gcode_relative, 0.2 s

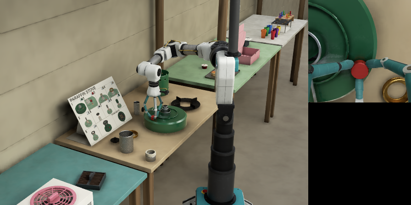R 416 -114 91, 0 0 -100, 71 71 0, 27, tips 0 -19 199, 17 10 199, -19 10 200. Base. Camera 224 2325 1288, 7 -91 -41, -100 -7 -1

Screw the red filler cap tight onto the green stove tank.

G91 G1 X0.0 Y-0.1 Z0.1 A0.1 B0.1 C-22.0 S12.3
M100 (middle) -0.4 -1.3 0.7
